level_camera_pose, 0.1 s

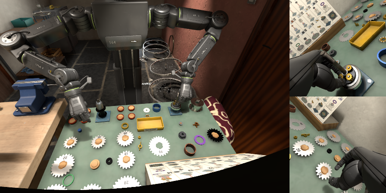R -256 472 387, 12 99 4, 37 -1 -93, 10, tips 13 23 105, 13 55 105, 5 37 62, -9 34 55, -18 33 50. L 195 529 547, -12 99 1, 10 0 100, 2, tips 13 -28 105, 13 -48 106, 6 -38 54, -9 -36 47, -18 -35 43. Base. Camera 1404, 0 66 75, 100 0 0
R436618347512599504537499407010t500500500i500500500m500500500r500500500l500500500 L549632387488599501510500600002t500500500i500500500m500500500r500500500l500500500 B500500500

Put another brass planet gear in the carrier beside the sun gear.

R436618347512599504537499407011m500500499r500500499l501500499 L549632387488599501510500600003t500501500i500499500l501501501
